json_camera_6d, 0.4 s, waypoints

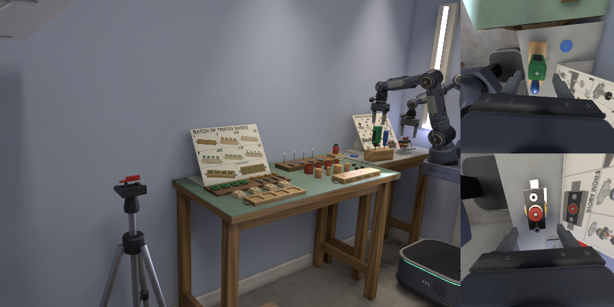R 1280 -132 2484, -2 97 23, -56 -20 80, 81. L 953 -202 2219, -3 97 22, -40 -22 89, 66. Base. Camera 548, 2 -97 -23
{"right": {"position": [1.280, -0.132, 2.484], "rotation": [-0.827, 0.116, -0.550, -0.562, -0.201, 0.803], "gripper": 0.081}, "left": {"position": [0.953, -0.202, 2.219], "rotation": [-0.915, 0.065, -0.398, -0.402, -0.217, 0.889], "gripper": 0.066}, "base": [0.000, 0.000, 0.000]}

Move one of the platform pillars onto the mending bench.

{"right": {"position": [1.279, -0.121, 2.487], "rotation": [-0.827, 0.117, -0.549, -0.561, -0.200, 0.803], "gripper": 0.030}, "left": {"position": [0.953, -0.202, 2.219], "rotation": [-0.915, 0.065, -0.398, -0.402, -0.217, 0.889], "gripper": 0.066}, "base": [0.000, 0.000, 0.000]}
